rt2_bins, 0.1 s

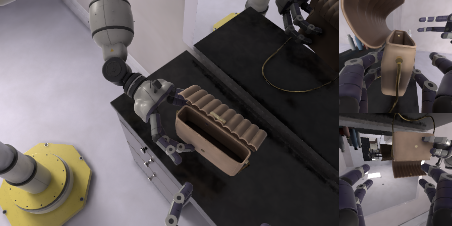R 977 -165 316, 32 94 -5, -95 32 -2, 169, tips 29 -98 235, 29 97 235, -29 98 235, -29 -97 235. L 901 85 207, 88 -46 -14, -46 -89 0, 133, tips 29 121 227, 29 -37 232, -29 -47 232, -29 46 235. Camera 863 -272 1018, -7 45 -89, 99 16 0

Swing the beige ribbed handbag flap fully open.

0 128 128 128 128 128 128 40 128 128 128 128 128 128 128 128 128 128 128 128 128 128 124 128 128 128 106 128 128 128 128 128 128 128 128 128 128 128 128
